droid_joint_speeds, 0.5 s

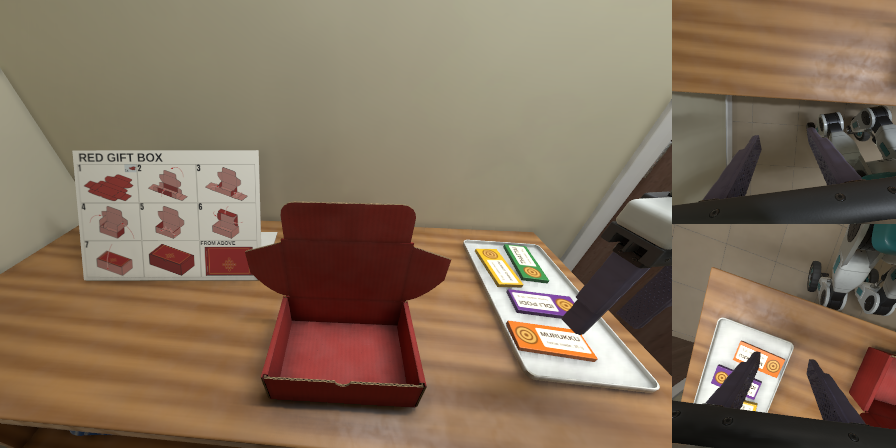R joints 97 87 -67 125 -71 114 -136, 300 -381 170, 0 0 -100, 3 100 0, 70. L joints 138 87 -108 125 -70 112 -138, 298 379 171, 0 0 -100, 0 -100 0, 70. Torso joints 284. Base. Camera 157 -12 451, 81 -11 -57, -14 -99 0

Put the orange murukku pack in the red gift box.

[-0.13, 0.02, -0.02, -0.16, -0.17, -0.08, 1.10, 0.47, 0.00, 0.00, 0.00, 0.00, 0.00, 0.00, 0.00, 0.45, 0.000, 0.000, 0.000, 0.000]
